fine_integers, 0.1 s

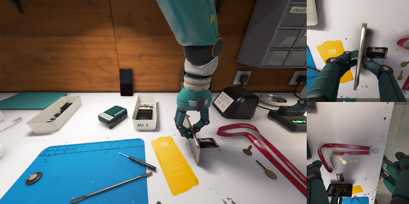R 352 -375 894, 0 0 -100, -100 -5 0, 126, tips 0 -90 137, 12 88 138, -12 88 138. L 462 -114 800, 1 -4 -100, 4 -100 4, 0, tips 0 9 145, 12 -5 146, -12 -7 147. Base. Head -1 29. Camera 198 -1 1047, 88 -1 -48, -1 -100 0
35224,-37488,89367,-22713,21674,18,12610,0,-8960,13672,1152,8794,13808,-1151,8807,13779,46173,-11445,80048,30963,591,142,0,0,944,14505,1152,-495,14644,-1152,-679,14667,0,0,0,-102,4975

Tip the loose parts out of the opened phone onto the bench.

35232,-37508,89364,-22712,21674,17,12610,0,-8951,13677,1151,8801,13800,-1151,8786,13827,46159,-11944,80148,31926,605,52,22,0,-9,14096,1151,423,14250,-1152,-35,14413,8,-13,-1,-102,4946
